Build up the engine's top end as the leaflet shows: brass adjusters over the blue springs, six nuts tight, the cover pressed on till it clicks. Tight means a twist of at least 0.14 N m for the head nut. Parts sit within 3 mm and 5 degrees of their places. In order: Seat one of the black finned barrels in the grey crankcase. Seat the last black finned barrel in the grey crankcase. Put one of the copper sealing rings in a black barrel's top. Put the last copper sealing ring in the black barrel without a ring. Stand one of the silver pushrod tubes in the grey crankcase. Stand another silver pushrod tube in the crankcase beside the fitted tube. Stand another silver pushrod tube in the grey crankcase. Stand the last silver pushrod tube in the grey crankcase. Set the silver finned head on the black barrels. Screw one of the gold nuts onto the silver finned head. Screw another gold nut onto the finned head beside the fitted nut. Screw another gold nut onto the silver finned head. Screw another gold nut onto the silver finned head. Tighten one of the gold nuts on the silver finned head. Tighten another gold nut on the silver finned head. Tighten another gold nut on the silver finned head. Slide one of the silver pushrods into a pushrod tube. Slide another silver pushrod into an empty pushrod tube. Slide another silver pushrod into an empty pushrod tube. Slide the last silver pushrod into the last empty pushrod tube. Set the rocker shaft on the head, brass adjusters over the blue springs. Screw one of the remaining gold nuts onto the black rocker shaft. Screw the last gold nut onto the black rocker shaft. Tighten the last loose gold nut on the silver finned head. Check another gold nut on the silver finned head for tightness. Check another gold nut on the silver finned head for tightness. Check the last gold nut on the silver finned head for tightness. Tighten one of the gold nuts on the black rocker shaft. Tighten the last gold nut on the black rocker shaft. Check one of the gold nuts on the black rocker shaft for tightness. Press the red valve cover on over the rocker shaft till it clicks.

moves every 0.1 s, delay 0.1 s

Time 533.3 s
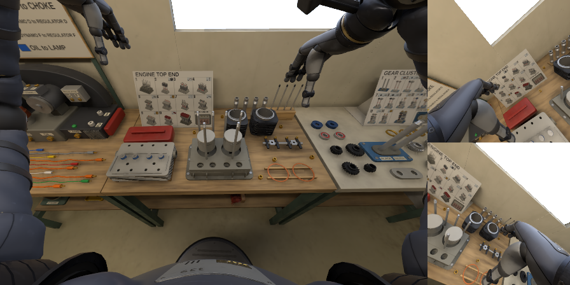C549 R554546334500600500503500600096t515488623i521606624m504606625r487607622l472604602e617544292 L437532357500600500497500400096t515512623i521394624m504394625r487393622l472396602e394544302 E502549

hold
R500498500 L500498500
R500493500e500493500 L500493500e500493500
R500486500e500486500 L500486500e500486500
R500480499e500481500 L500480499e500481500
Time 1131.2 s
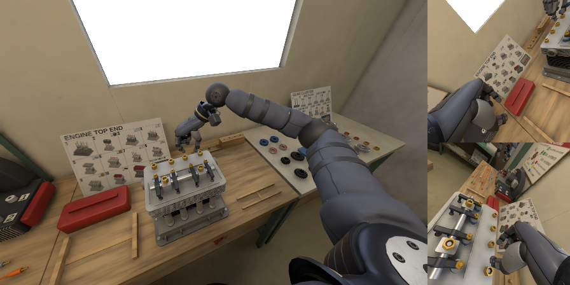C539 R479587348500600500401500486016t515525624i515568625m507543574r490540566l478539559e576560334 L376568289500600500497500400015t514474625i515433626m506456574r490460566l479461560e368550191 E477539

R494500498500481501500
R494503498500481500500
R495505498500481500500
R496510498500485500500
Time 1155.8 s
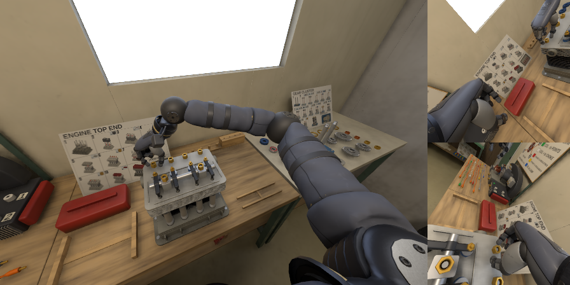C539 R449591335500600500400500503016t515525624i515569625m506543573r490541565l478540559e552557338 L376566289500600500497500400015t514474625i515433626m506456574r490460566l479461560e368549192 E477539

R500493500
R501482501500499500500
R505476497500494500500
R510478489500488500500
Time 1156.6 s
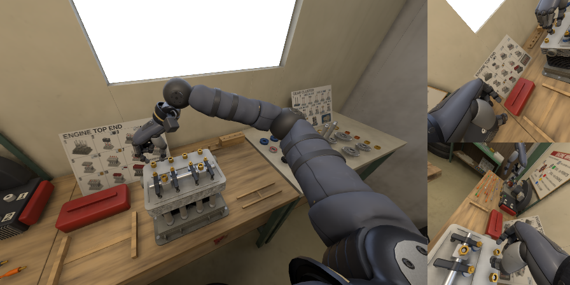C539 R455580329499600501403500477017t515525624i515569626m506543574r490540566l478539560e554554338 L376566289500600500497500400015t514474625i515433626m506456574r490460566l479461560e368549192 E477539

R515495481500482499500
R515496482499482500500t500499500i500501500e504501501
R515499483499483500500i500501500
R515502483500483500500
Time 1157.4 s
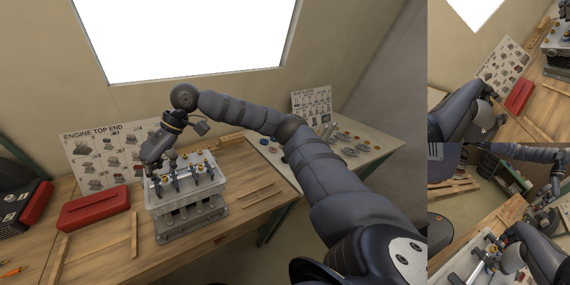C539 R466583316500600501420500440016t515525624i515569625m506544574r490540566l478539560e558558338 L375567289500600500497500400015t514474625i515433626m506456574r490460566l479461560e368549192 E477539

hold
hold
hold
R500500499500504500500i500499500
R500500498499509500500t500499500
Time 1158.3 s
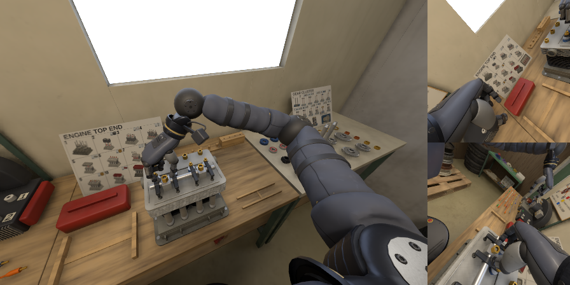C539 R466584315500600500412500453013t516527624i515567625m506543574r490540566l479539559e561559337 L375567289500600500497500400015t514474625i515433626m506456574r490460566l479461560e368549192 E477539

Ri500501500
Rt500504500i500496500
hold
Ri500496500
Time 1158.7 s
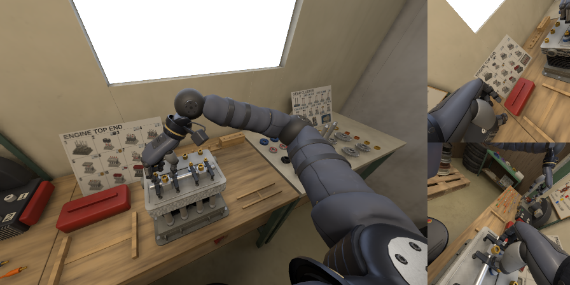C539 R466584315500600500411500454011t516528624i516566625m506543575r490540566l479539560e561559337 L376567289500600500497500400015t514474625i515433626m506456574r490460566l479461560e368549192 E477539

Rt499503500i500496500
Rt499503500i500495500
Rt500503500i500499500
Rt500503501i500501500
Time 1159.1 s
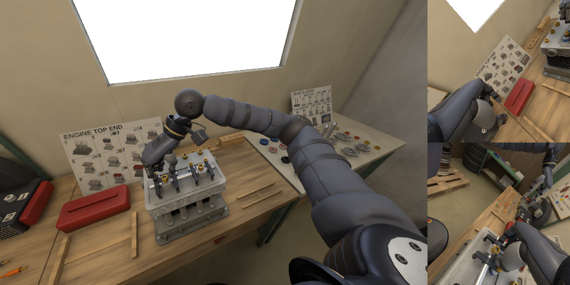C539 R466584315500600500411499454006t515532624i515562626m506543575r490540566l479539560e561559337 L376567289500600500497500400015t514474625i515433626m506456574r490460566l479461560e368549192 E477539

Rt501506498i501491497m500500499
Rt502522491i504474489m500500497r500501498l500501498
Rt505536481i508461479r500500497l500500497
Rt506540478i507458474m500500497r500500497l501500497
Rt508539478m500500497r500500497l501500497
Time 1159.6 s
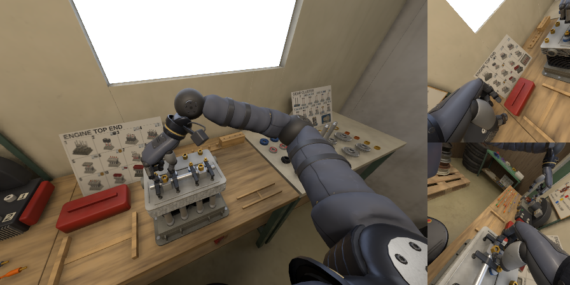C539 R466584315500600500411499454002t514535623i520559625m506544572r490540564l479539558e561559337 L376567289500600500497500400015t514474625i515433626m506456574r490460566l479461560e368549191 E477539

Ri507460475m500500497r500500497
Rm500500497r500500497l500500498
Rm500500497r500500497l500500498
hold
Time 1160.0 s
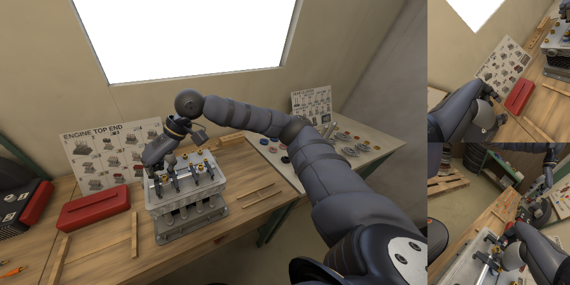C539 R466584315500600500411499454002t513535623i516560625m506544568r490540560l479539555e561559337 L376567289500600500497500400015t514474625i515433626m506456574r490460566l479461560e368549192 E477539

Rt509539477m500500497r500501498l500501498
R500499501500504500500
R500499501500510500500m500500497r500501498
R500499501500513500500e507490500
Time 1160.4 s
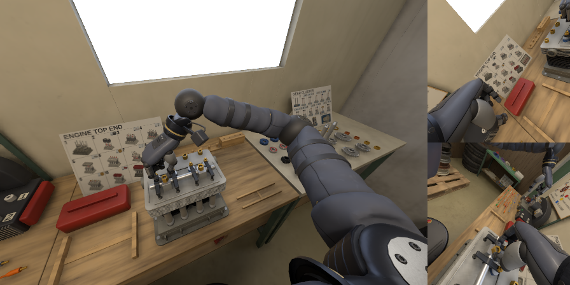C539 R466584315500600499410499456002t513535623i516560625m506544565r490541558l479540552e561559337 L376567289500600500497500400015t514474625i515433626m506456574r490460566l479461560e368549192 E477539

R500499501500515500500t509539478m500501498r499501499l500501499
R500499501500516500500
R500499501500515500500
R500499500501515500500r500502499l500501500
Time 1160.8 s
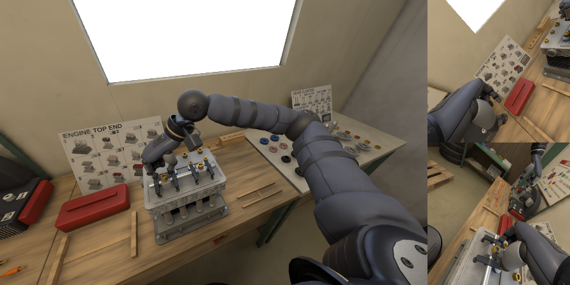C539 R466583315500600499403499476002t515535623i516560625m506545562r490542556l478541551e565554337 L376566289500600500497500400015t514474625i515433626m506456574r490460566l479461560e368549192 E477539

R500499500501515499500
R500499501500512500500
R500499501500506500500
hold
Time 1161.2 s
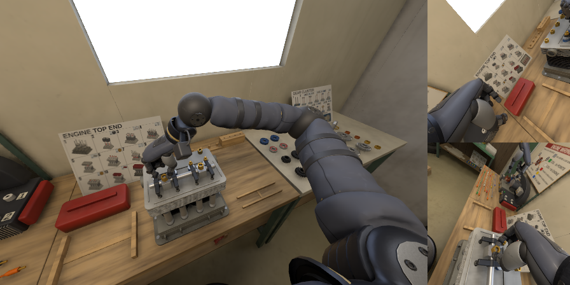C539 R466583315500600500400500496002t514535623i517560625m506545562r490543556l478542551e566552337 L376566289500600500497500400015t514474625i515433626m506456574r490460566l479461560e368549192 E477539

hold
R500499501500506500500
R500499501500512500500
R500499501500515500500
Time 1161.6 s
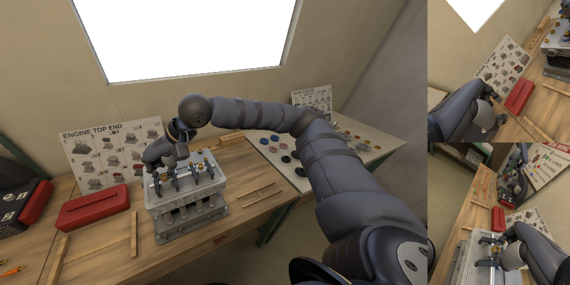C539 R466583315500600500400500501002t514535623i517560625m506545562r490543556l478542551e566552337 L376566289500600500497500400015t514474625i515433626m506456574r490460566l479461560e368549192 E477539

R500499501500515500500
R500499501500515499500
R500499501500515499500t510539477i508460475
R500499501501515500500
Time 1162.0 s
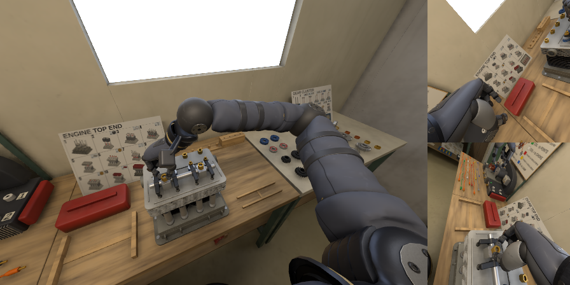C539 R466583315500600499403500522002t513535623i517560625m506545562r490543556l478542551e565550337 L376566289500600500497500400015t514474625i515433626m506456574r490460566l479461560e368549192 E477539

R501499502501514500500
R501499502500509500500
hold
hold
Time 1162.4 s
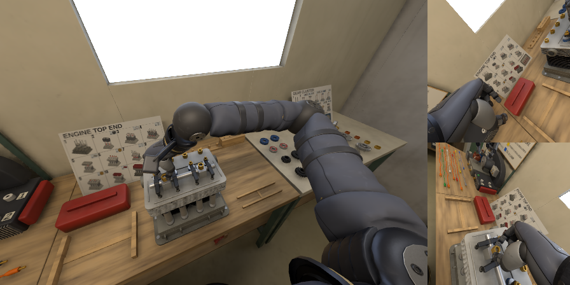C539 R466583315499600500408500539002t513535623i517560625m506545562r490543556l478542551e563548337 L376566289500600500497500400015t514474625i515433626m506456574r490460566l479461560e368549192 E477539

R501499502500508499500t512540477i508460476
R500499502500516499500
R500499502500519499500
R501499502501518499500
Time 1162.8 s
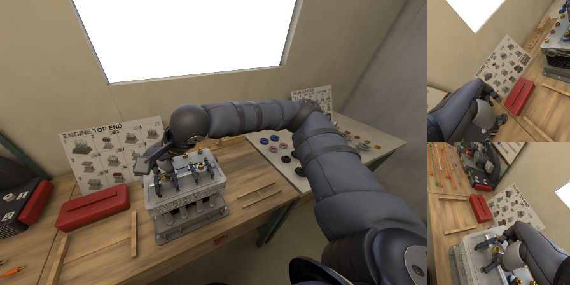C539 R466583315500600499413500550002t512535623i517560625m506545562r490543556l478542551e561547337 L376566289500600500497500400015t514474625i515433626m506456574r490460566l479461560e368549192 E477539

R501499502501511500500t514540477
hold
hold
R501500501500500500500
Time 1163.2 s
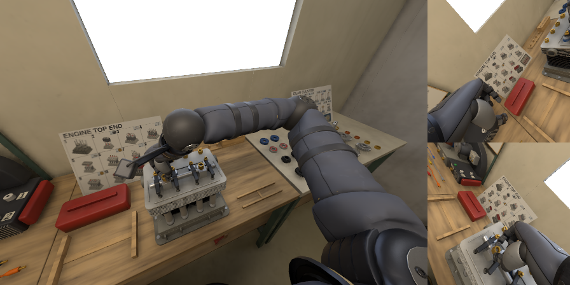C539 R466583315499600500422500563002t511535623i517560625m506545562r490543556l478542551e557545337 L376566289500600500497500400015t514474625i515433626m506456574r490460566l479461560e368549192 E477539

Rt516540476
hold
hold
R500500500500500500500
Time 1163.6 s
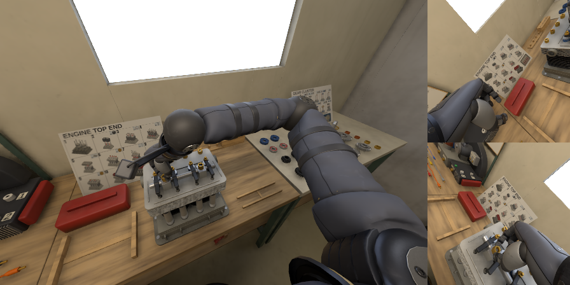C539 R466583315499600500422499562002t511535623i517560625m506545562r490543556l478542551e557545337 L376566289500600500497500400015t514474625i515433626m506456574r490460566l479461560e368549192 E477539

hold
hold
hold
Rt517540477i508461477
Rt509520492i502480492
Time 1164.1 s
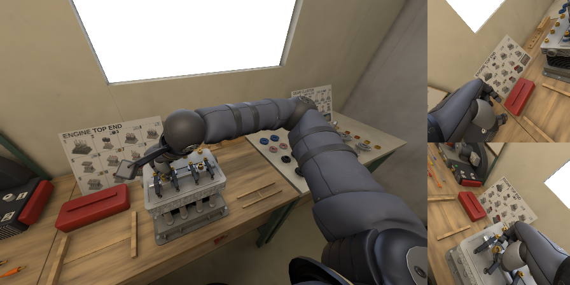C539 R466583315498600500421499562002t511535623i517560625m506545562r490543556l478542551e557545337 L376566289500600500497500400015t514474625i515433626m506456574r490460566l479461560e368549192 E477539

Rt500499500i500500501
Rt500499500i501502500
Rt501498500i501503500
Rt501498499i500503499
